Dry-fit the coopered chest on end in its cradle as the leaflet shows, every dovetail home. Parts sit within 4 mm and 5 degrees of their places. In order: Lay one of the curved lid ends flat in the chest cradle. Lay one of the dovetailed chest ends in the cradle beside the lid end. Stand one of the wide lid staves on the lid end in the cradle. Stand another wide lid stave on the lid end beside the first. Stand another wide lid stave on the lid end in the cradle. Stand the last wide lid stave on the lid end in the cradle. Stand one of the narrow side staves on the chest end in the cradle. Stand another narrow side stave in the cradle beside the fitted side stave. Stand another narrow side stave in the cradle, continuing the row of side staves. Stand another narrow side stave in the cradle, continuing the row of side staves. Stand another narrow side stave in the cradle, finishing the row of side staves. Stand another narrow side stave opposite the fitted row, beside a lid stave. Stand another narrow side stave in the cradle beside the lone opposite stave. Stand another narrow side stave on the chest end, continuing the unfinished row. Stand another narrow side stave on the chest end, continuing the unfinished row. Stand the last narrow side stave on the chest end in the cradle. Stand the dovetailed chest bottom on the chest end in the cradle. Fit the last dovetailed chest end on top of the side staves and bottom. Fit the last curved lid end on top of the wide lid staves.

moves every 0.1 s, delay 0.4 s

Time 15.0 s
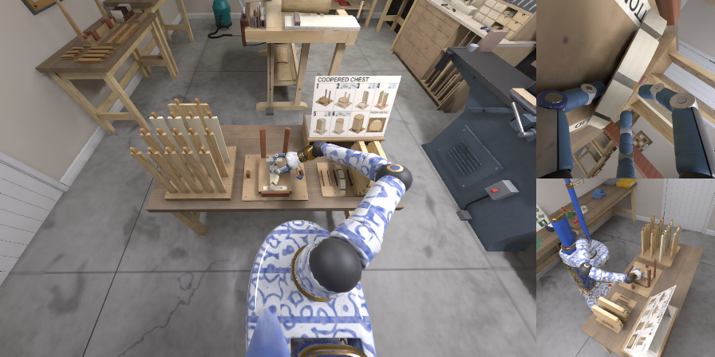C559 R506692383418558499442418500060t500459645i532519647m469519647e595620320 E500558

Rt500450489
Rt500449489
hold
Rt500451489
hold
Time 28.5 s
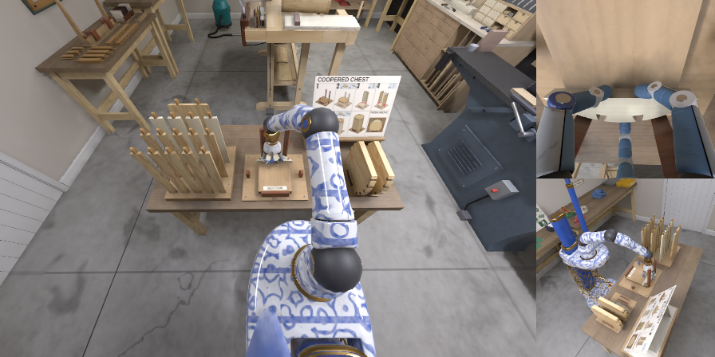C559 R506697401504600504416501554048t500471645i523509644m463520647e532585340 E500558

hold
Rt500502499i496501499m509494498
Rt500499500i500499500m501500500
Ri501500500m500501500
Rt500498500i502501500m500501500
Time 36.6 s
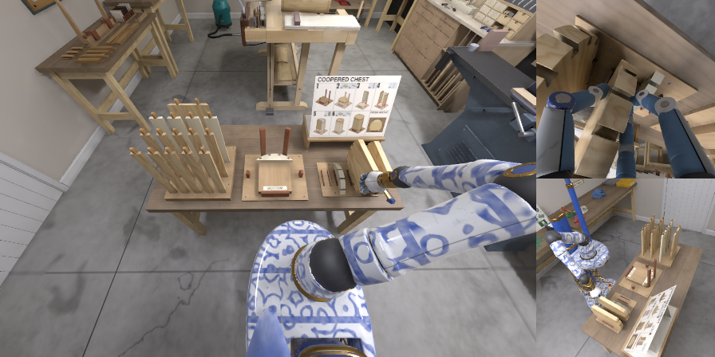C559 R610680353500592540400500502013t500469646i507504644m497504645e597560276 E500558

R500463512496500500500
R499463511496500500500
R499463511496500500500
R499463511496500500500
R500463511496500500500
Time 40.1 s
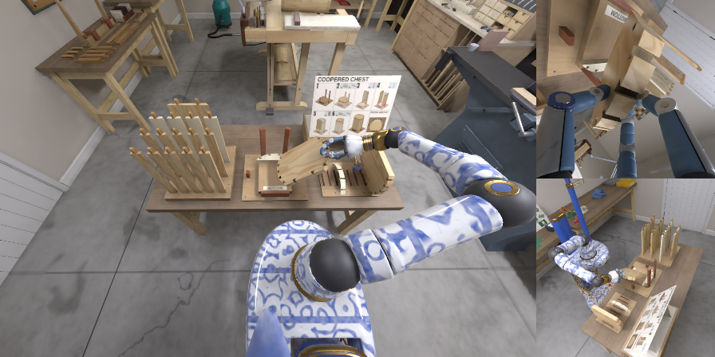C559 R553650371413545520454411499014t500470645i507505645m497505646e612590285 E500558

R477533500500500514500
R483528499500500511500
R488521500500500508500
R493514500500500505500
R496508499500500504500
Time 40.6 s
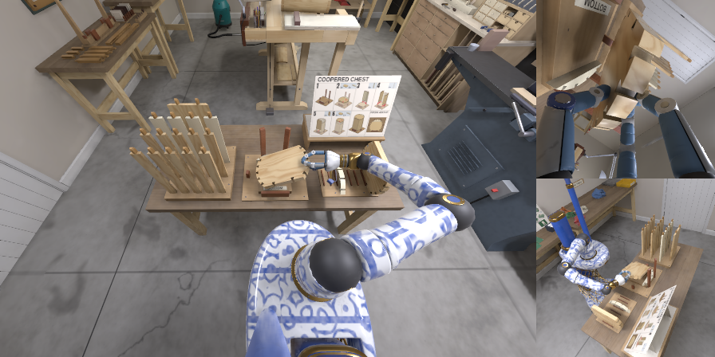C559 R538668372403518519481402499014t500470645i507506645m497506646e613618290 E500558

R498503499
hold
hold
R500499500500500502500
hold
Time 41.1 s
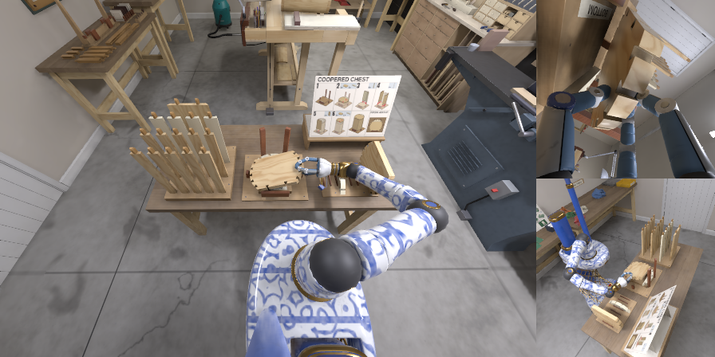C559 R534676372402511519489401499014t500471645i507506645m497506646e612628292 E500558

R499500500500501502500
R496502501499504502500
R496505501499504502500
R497509501499503502500
R499511500
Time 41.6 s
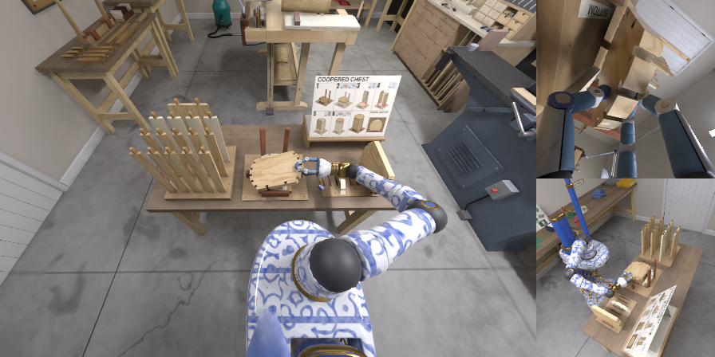C559 R534676372402510519489401499014t500471645i507506645m497506646e612628292 E500558

R499510500500501501500
R500509500500501500500
R501508500499500499500
R502509500498500497500
R504513501497500496500
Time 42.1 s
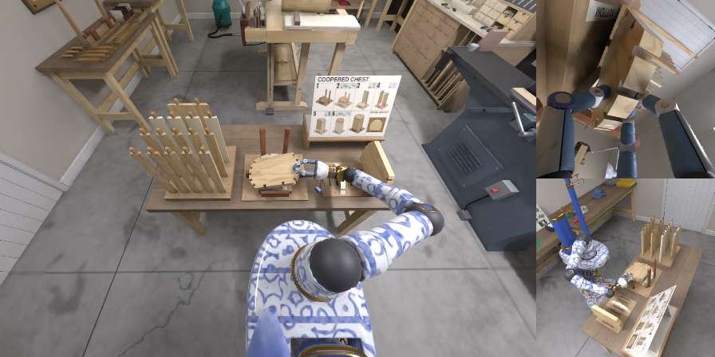C559 R532681373403510524490401501014t500471645i507506645m497506646e611632291 E500558

R504515501497500496500
R502513501497500495500
R501511500496500493500
R500510501496500491500t500528487
R499509502496500490500t500529487
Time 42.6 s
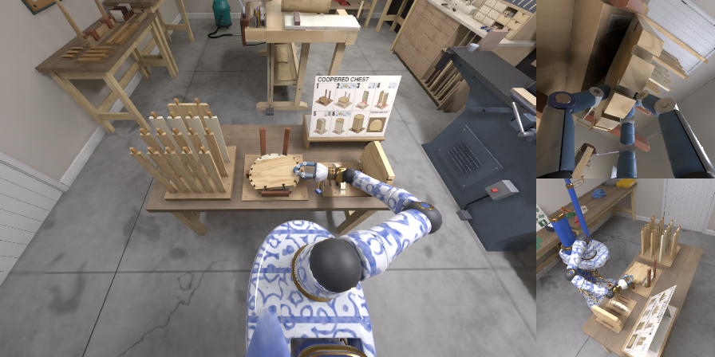C559 R533687373404517523484401505013t500469646i507504645m497505645e611631293 E500558

R499508502497500489500
R499507501497499489500
R499507501497499491500t500530486
R499507501497500493500
R500508501
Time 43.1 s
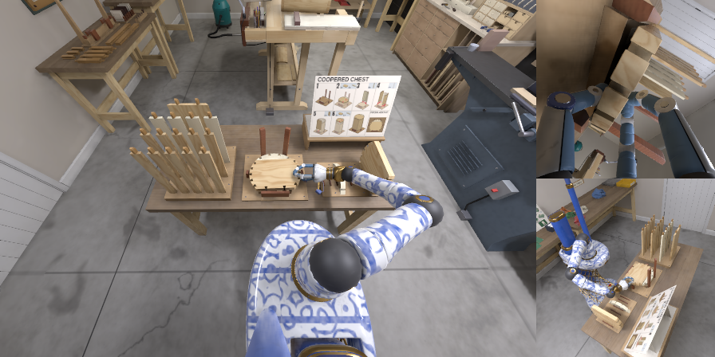C559 R534693374407531522471405511015t500467647i507504644m497505645e610625297 E500558

R501508501
R501506501499500496500
hold
hold
R501502500499500496500t500515494i484489489m515488488
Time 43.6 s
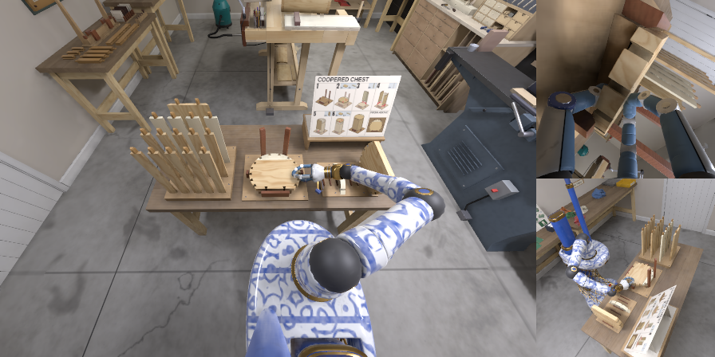C559 R533696374409537520465407513018t500468647i507508645m498508645e609623300 E500558

Rt500499500i499500500m501500500
Ri501500500m499500500
Rt500498500i501500500m499500500
Rt500498500i501500499m499500499
Rt500497500i501500499m498500499
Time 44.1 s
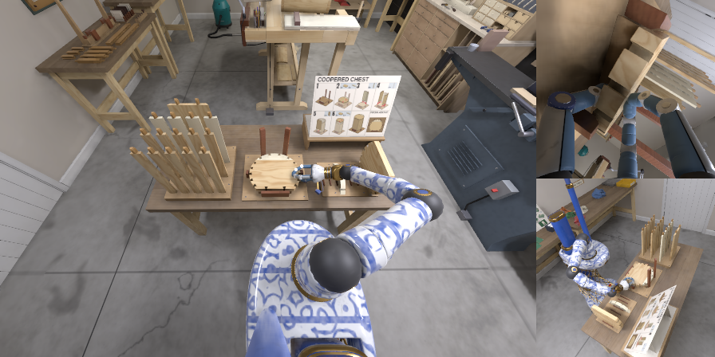C559 R533696374409537520465407514019t500467647i508508645m497509645e609624300 E500558

Rt500492500i511504500m486503500
Rt500488500i523510501m473510500
Rt500491500i523509501m467513499
Rt500496500i515506501m479508500
Rt500501500i505502500m493502501
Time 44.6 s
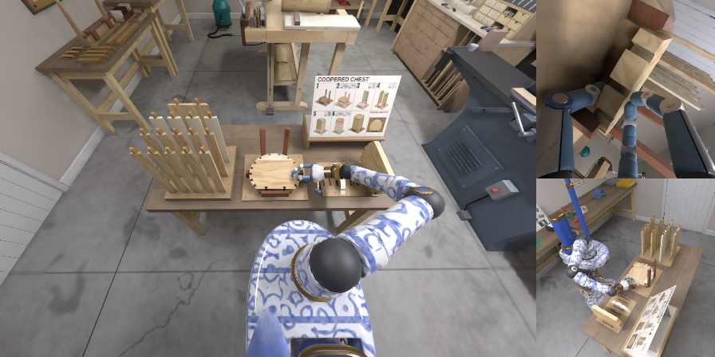C559 R533696374410540519462408514028t500463647i511510645m493511645e609621300 E500558

Rt500503500m501498501
Rt500505500
Rt500505500m502498500
Rt500505500
Rt500504500
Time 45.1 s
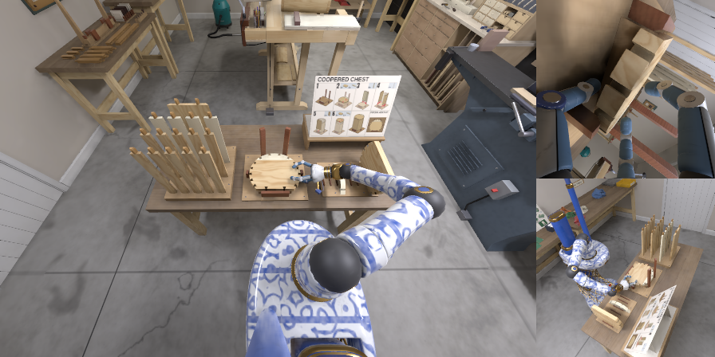C559 R533696374411540519462409514065t500456647i532519647m466520646e609621300 E500558

hold
hold
hold
hold
hold
hold
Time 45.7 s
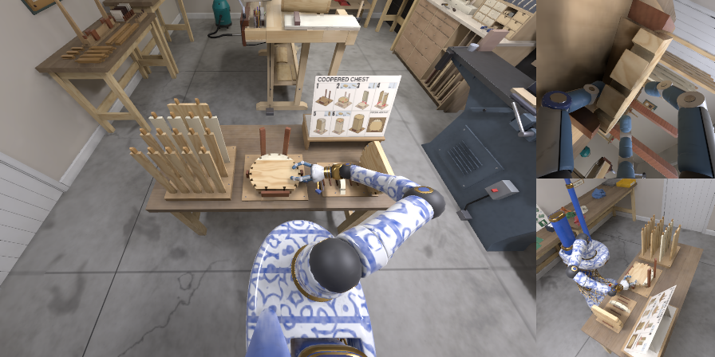C559 R533696374410540519462409514058t500463647i532519647m468519646e609621300 E500558

hold
R500499500
R505499499
R514500497
R522495496
R526485495
R522474496
R514465497
R509460498
R507458498
R506462498
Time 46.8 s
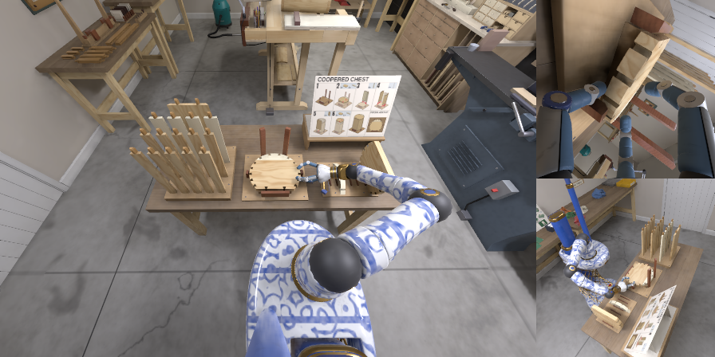C559 R543692372411540520462409514058t500463647i532519647m468519646e611616295 E500558

R505471499
R503481500
hold
R500498500
hold
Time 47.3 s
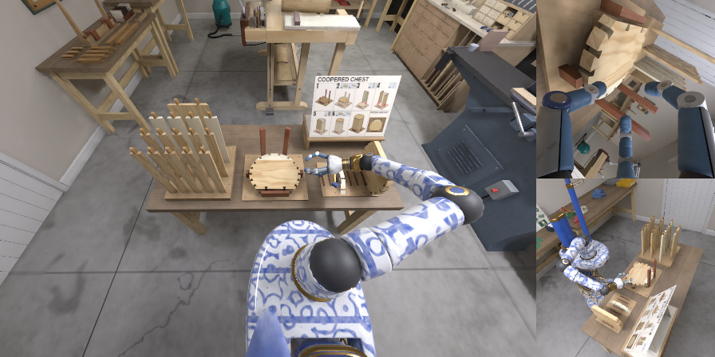C559 R548671371411541520462409514058t500463647i532519647m468519646e613602290 E500558

hold
R500497500
R500491500e500491500
R500483500e500483500
R500477500e500478500
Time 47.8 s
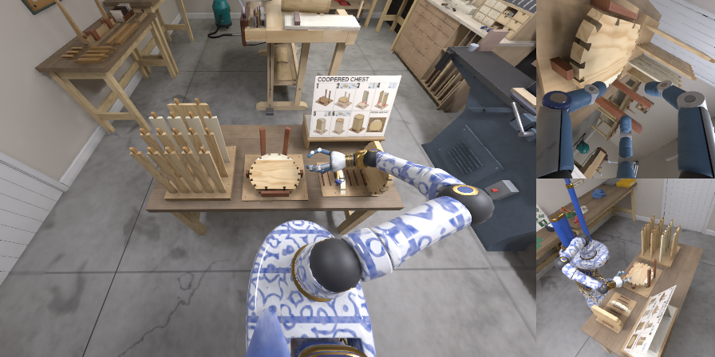C559 R548669371411540520462409514058t500463647i532519647m468519646e613601290 E500558

R500475500e500477499
R500477500e500478500
R500485499e500483501
R500494500
hold
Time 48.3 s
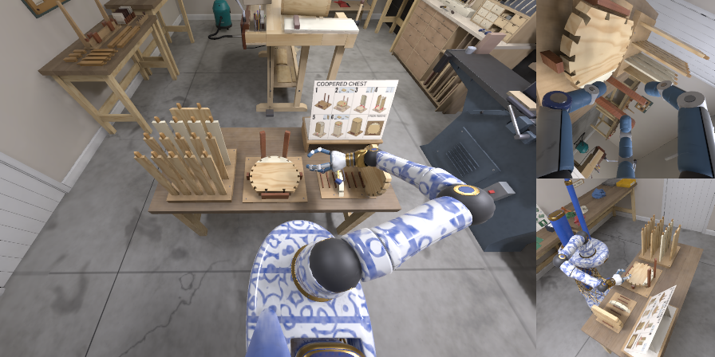C559 R548667371411540520462409514058t500463647i532519647m468519646e613600289 E500558

hold
hold
hold
hold
R498501499498499499500
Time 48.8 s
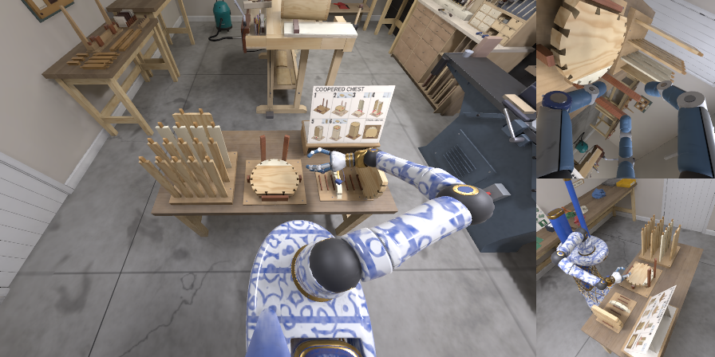C559 R548668371411540520462409514058t500463647i532519647m468519646e613601290 E500558

R495504498493499497500
R491509498486498495500
R488512497480498492500
R487513496475499488500
R487512496471501483500
R489508499469503478500
R491500503470506473500
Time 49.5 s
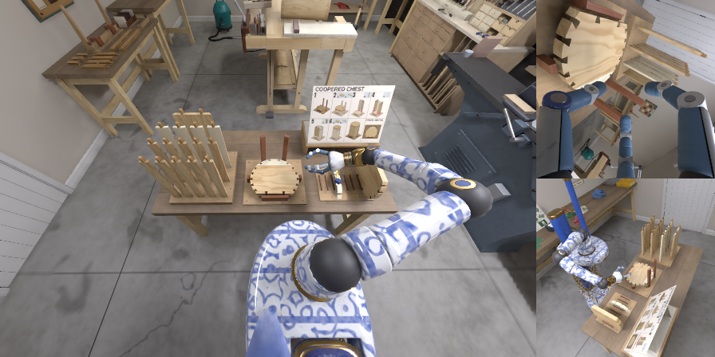C559 R545671370412547512457413526058t500463647i532519647m468519646e608595297 E500558

R492491508472510469500
R491480513477514467500
R489469518483518466500e430455517
R486458521489521466500e428455507
R481448522495523469500e432459497
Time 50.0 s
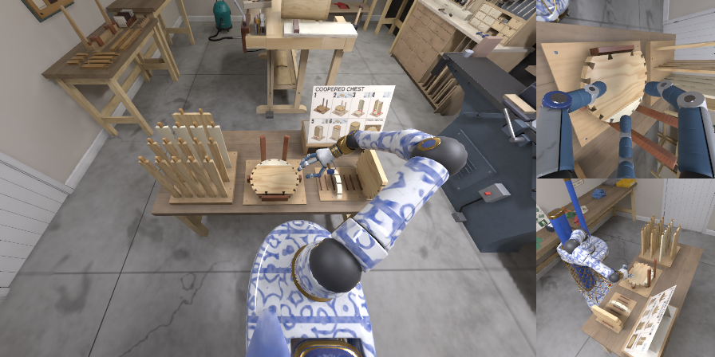C559 R541676369434574484437458566058t500463647i532519647m468518646e585577317 E500558

R477442521500524473500e438464487
R475440518504523477500e447469481
R475442514507522482500e456473478
R476447509508520487500e466478476
R479454505508517491500e475483478
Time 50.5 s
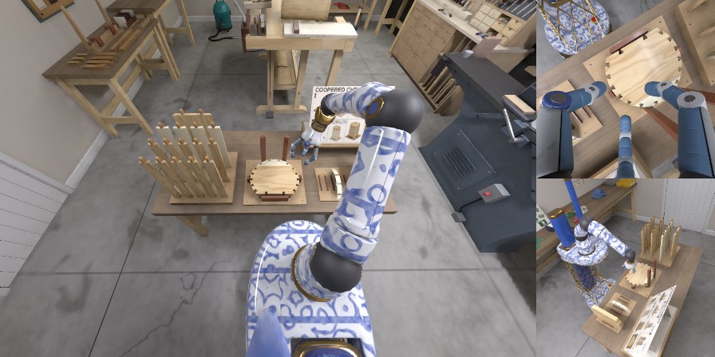C559 R534653380480596482464510593058t500463647i532519647m468518646e550555319 E500558

R484465502506513494500e483488482
R489477501505508497500e489492488
R495488501
hold
R500500500500500500500
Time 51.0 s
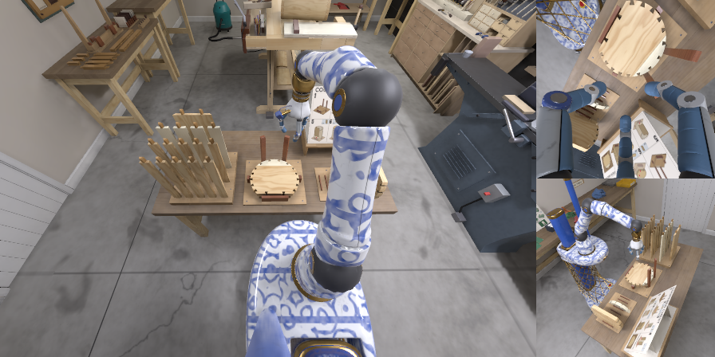C559 R524629386498600497496503600058t500463647i532519647m468518646e533545308 E500558

hold
R500500500
B500502500
B502508500
B504516500
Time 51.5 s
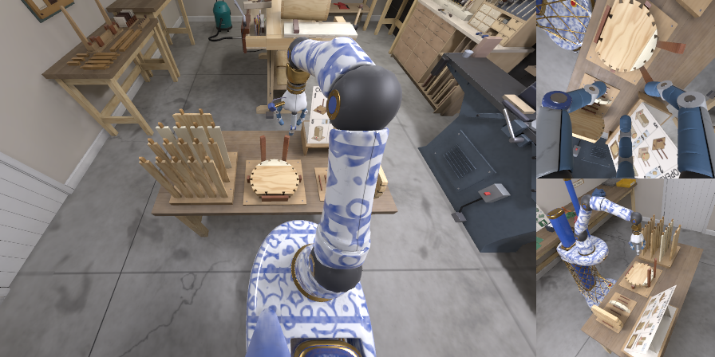C559 R522624386500600500501500600058t500463647i532519647m468518646e532544306 E500558

B506526500
B507534500
B509541500
B511547501
B512553501
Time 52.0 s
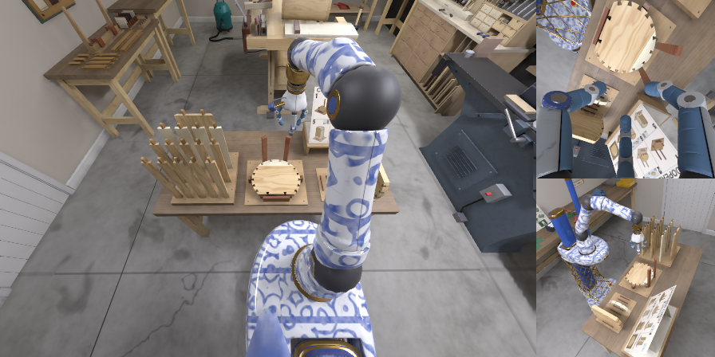C559 R522624386500600500501500600058t500463647i532519647m468518646e530544307 E500558

B513557500
B513559500
B514561500
B514561500
B513559500
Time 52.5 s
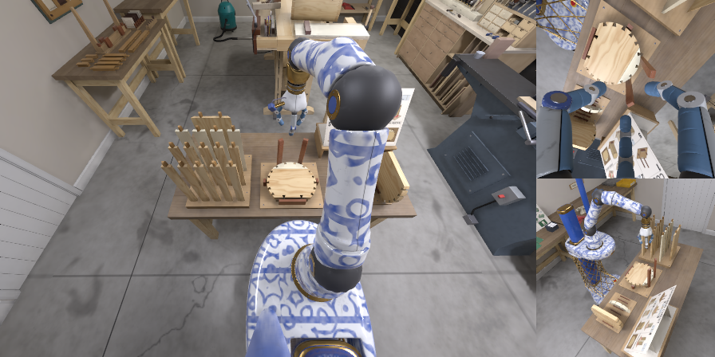C559 R522624386500600500501500600058t500463647i532519647m468518646e529544307 E500558

B512556501
B512553501
B511547500
B509541500
B507533500
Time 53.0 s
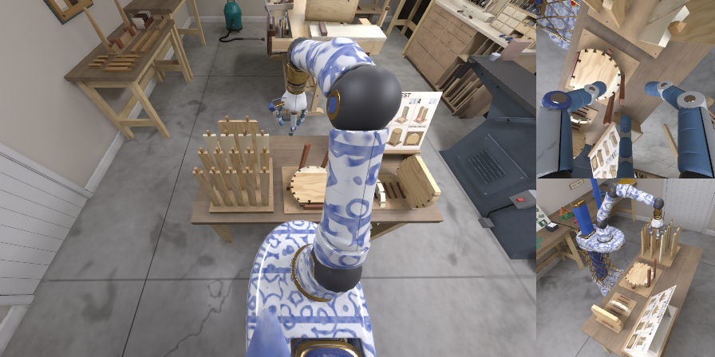C559 R522624386500600500501500600058t500463647i532519647m468518646e529544307 E500558

B506526500
B504517500
B502508500
hold
hold
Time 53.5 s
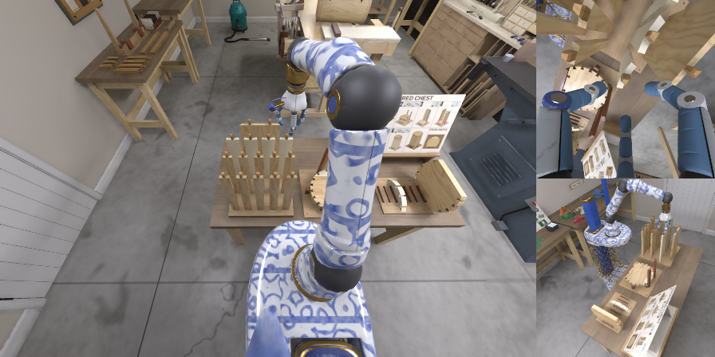C559 R522624386500600500501500600058t500463647i532519647m468518646e531544307 E500558

hold
hold
R504507500t500505500i496498500m504498500
R508516500t500506500i496497500
R509524500500501500500t500506500m504498500
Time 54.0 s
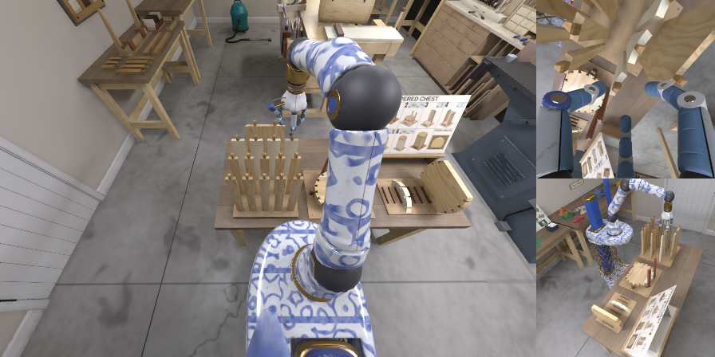C559 R522624386500600500501500600058t500463647i532519647m468518646e532544307 E500558

R508528499t500506500i496497500m504498500
R505530499t500506500i496498500m504498500
R502530500t500506500i496498500m504498500
R500526500t500506500i496498500m504498500
R500520500t500506500i496498500m504498500
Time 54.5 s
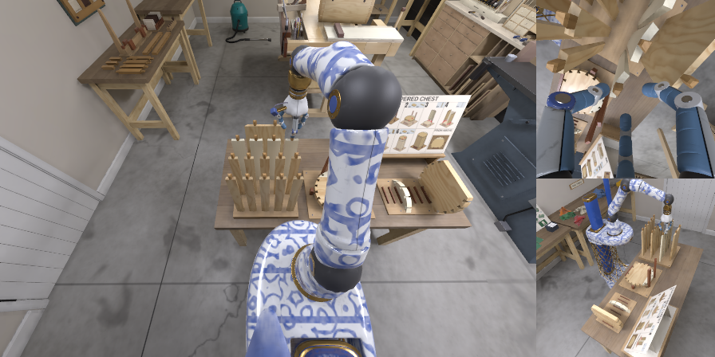C559 R524632386500600500502500600048t500469647i528516646m472516646e533545308 E500558

R500511500t500506500i496498500m504498500
Rt500506500i496498500m504498500
Rt500506500i496498500m504497500
Rt500506500i496497500m504497500
Rt500501499i496497500m504497500
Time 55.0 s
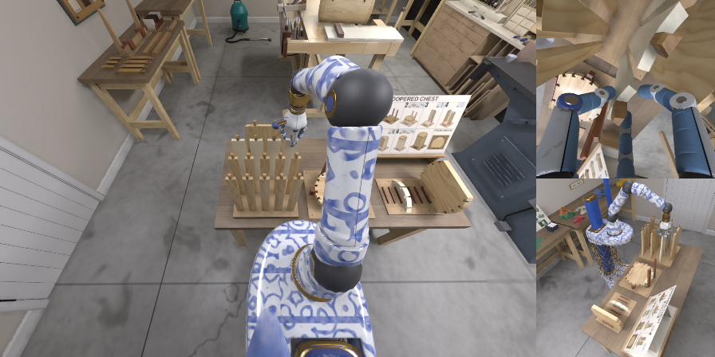C559 R525645386500600500502500600034t500478647i523513646m477514646e533547312 E500558

Rt500500499i496497500m504497500
Ri495497500m504497500
Ri495497500m505497500
Ri495497500m505497500
Ri495496499m505496499
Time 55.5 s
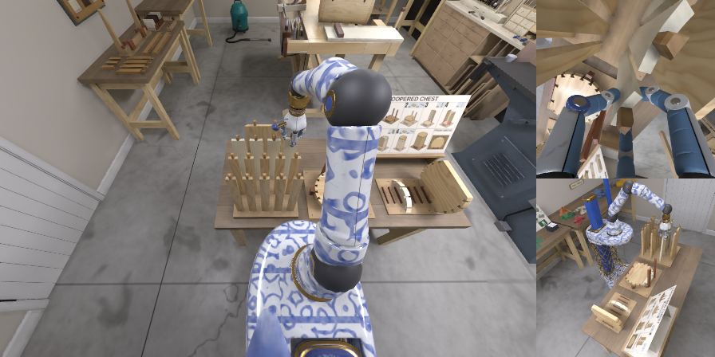C559 R525645386500600500502500600023t500483647i518511647m482511647e533547312 E500558

Ri495496499m505496499
Ri495496499m505496499
Ri495496499m505496499
Ri495496499m505496499
Ri495496499m505496499
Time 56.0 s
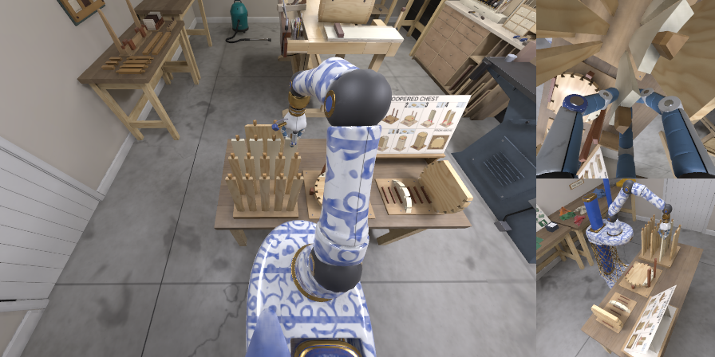C559 R525645386500600500502500600016t500481647i512508647m488508647e533547312 E500558

Ri495496499m505496499
Rt500505498i496497498m504497498
R500499500t500512495i489492492m511492492
R500496500t500518491i482489486m518489486
R500491500t500519491i480488485m519488485
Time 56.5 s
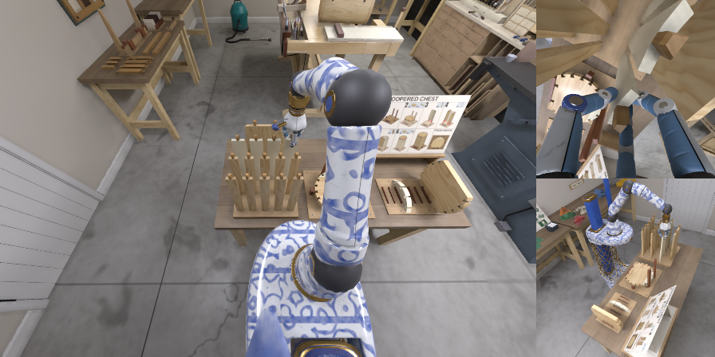C559 R525645386500600500502500600010t500479648i507505648m493506647e533547312 E500558

R500487500t500519491
R500484500
R500483500
R500483499m518488486
R500484500
R500485500
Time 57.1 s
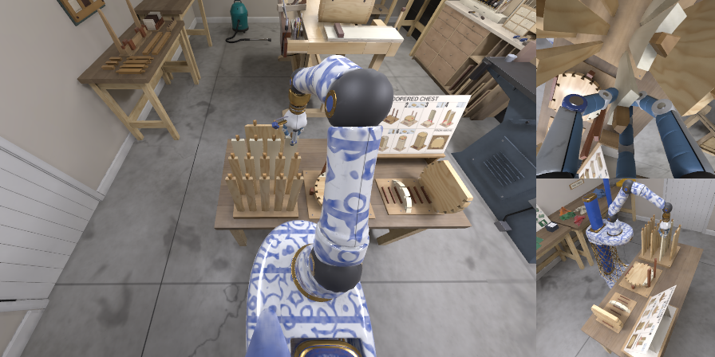C559 R525642386500600500502500600006t500481647i505504646m495505646e533546311 E500558

R500489500
R500494500
R500497500
hold
hold
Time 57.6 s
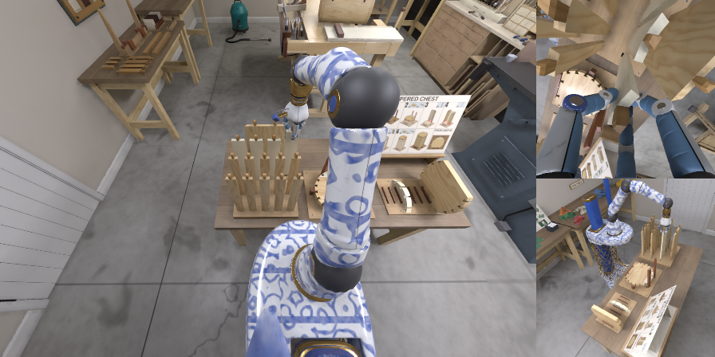C559 R525633386500600500502500600006t500481647i505504646m495505646e533545308 E500558

hold
R502499500500503500500
R505498500500506500500
R510495499500512500500
R515493499500519500500
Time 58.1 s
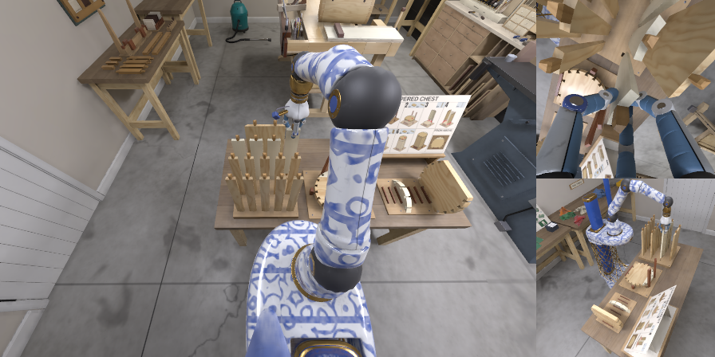C559 R525632386500600500502500600006t500481647i505504646m495505646e533545308 E500558

R521492498500527500500
R527490497500533500500
R530489494500538500500
R532490490500542500500
R533493486500545500500
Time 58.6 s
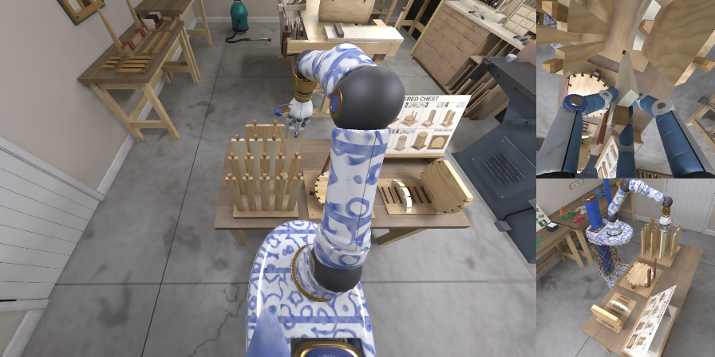C559 R530630385500600500524500597006t500481647i505504646m495505646e534544307 E500558

R533494483500546500500
R532496480500547500500
R531498477500547500500
R531499477500546500500
R531500480500546500500
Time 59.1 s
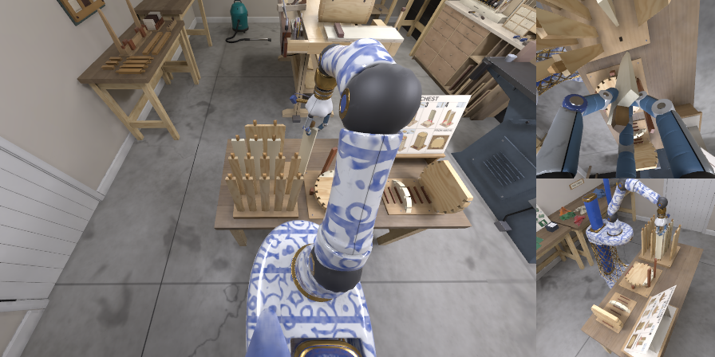C559 R547626380500600501583499555006t500481647i505504646m495505646e536540301 E500558

R532500486500546500500
R534499494500546500500
R536500504500546500500
R537500513500545500500
R534500521500541500500
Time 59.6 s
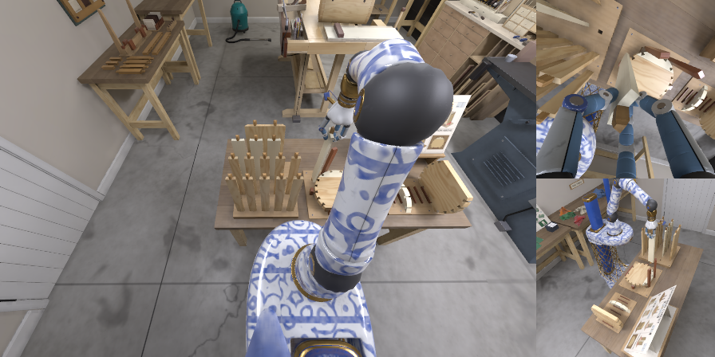C559 R563625369501600502596500473006t500481647i505504646m495505646e537537294 E500558

R529499526500536500500
R523500527500529500500
R517501523501522500500
R510503518501514500500
R505503513501507500500
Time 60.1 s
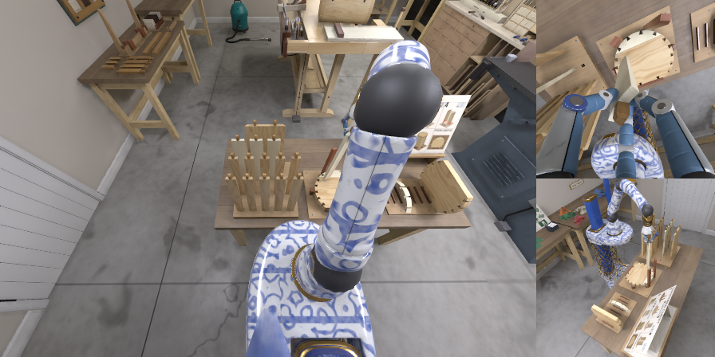C559 R583625375501600501543501410006t500481647i505504646m495505646e541544306 E500558

R501504507
R500503503
R499502500
R500501500
R500501500500501500500
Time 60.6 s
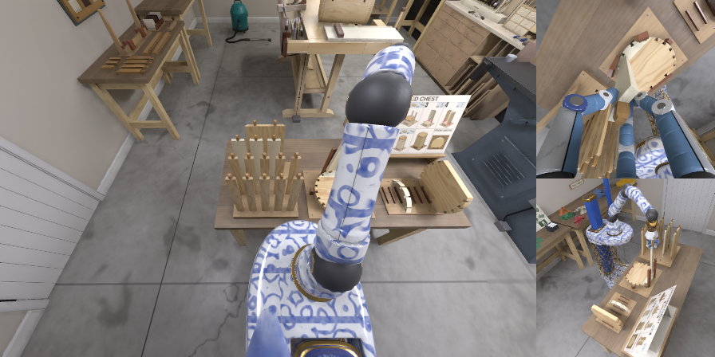C559 R588627384501600501520501402006t500481647i505504646m495505646e543550315 E500558

R500500500
hold
hold
hold
hold
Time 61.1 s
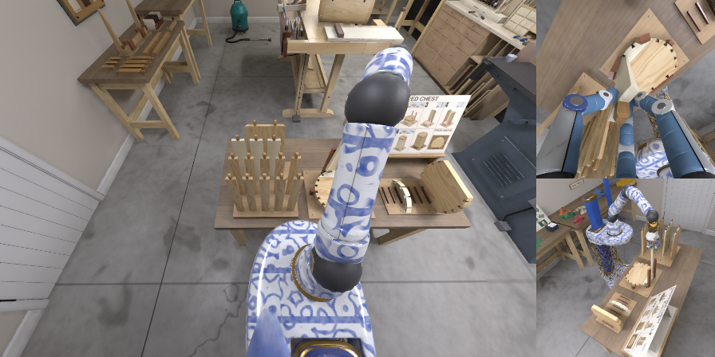C559 R588628384501600502520501402006t500481647i505504646m495505646e543551315 E500558

R500499499501500499500
R500498499501500498500
R500498499502500498500
R500499499502500498500
R500498499502500497500
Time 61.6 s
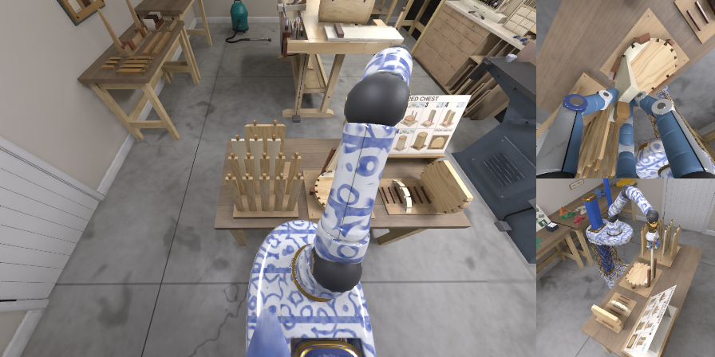C559 R588628384502600502520501402006t500481647i505504646m495505646e543550315 E500558

hold
hold
R500500500500500499500
R500502500
R500502500
